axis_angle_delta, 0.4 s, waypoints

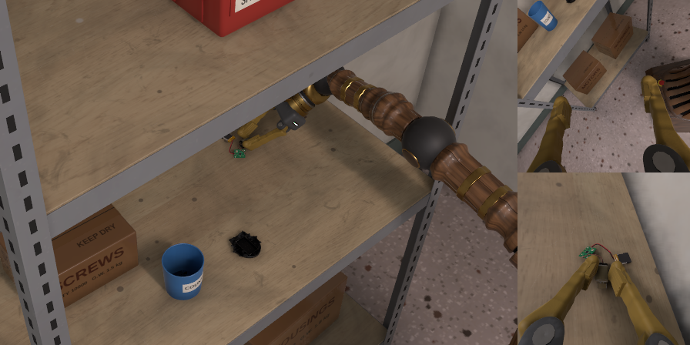R 569 -660 688, 72 24 -65, 39 -92 8, 16. L 405 86 782, 21 -70 -68, -98 -11 -18, 100. Camera 567 597 1953, -1 -68 -74, -100 -4 6

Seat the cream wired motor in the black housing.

right position: 0.0 1.2 0.7; rotation: 0.06 0.08 -1.00 5.4; gripper: 1.1
left position: 0.0 0.0 0.0; rotation: 0.45 -0.77 0.45 0.1
